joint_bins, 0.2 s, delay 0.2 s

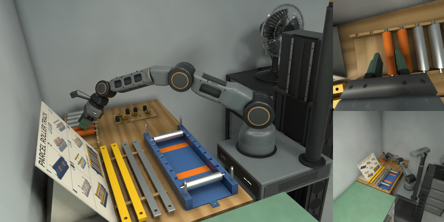R joints 35 59 47 28 39 131, 691 -374 73, 66 -10 -75, -7 -100 7, 34. Torso joints 398. Base. Camera 691 813 616, -28 -86 -42, -94 34 -8

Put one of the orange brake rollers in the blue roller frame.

126 146 104 124 132 134 91 128 128 128 128
